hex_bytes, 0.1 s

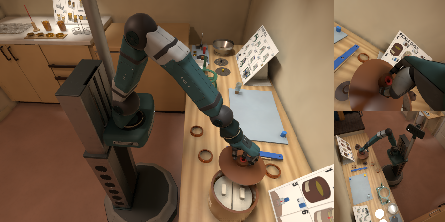R 266 671 405, 0 100 1, 89 0 -46, 23, tips 15 21 124, 14 72 125, 6 45 63. Base. Camera 872, -3 70 71, 100 4 0

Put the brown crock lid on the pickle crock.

7968097FA80380E836EBF800800800800800800800800800800800800
